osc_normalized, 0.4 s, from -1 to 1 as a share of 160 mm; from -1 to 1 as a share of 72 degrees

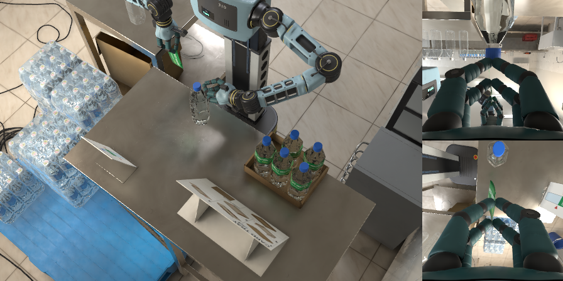R 367 -33 431, -1 5 -100, 99 13 0, 0, tips 18 -4 133, 19 11 133, -19 7 133, -19 -9 132. L 368 134 292, -1 -93 -38, 100 -1 -1, 0, tips 19 6 131, 19 -7 131, -19 -8 131, -19 5 131. Base. Camera 1164 836 1840, -35 -31 -88, -59 80 -5

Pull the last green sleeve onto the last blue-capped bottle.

[0.007, 0.376, 0.044, 0.057, 0.004, -0.015, 1.00, 0.000, 0.000, 0.000, 0.000, 0.000, 0.000, 0.000, 0.000, 0.000, 0.000, 0.000, 0.000, 0.002, -0.002, 0.001, 0.000, 0.000, 0.000, 1.00, 0.000, 0.000, 0.000, 0.000, 0.000, 0.000, 0.000, 0.000, 0.000, 0.000, 0.000, 0.000, 0.000, 0.000, 0.000]
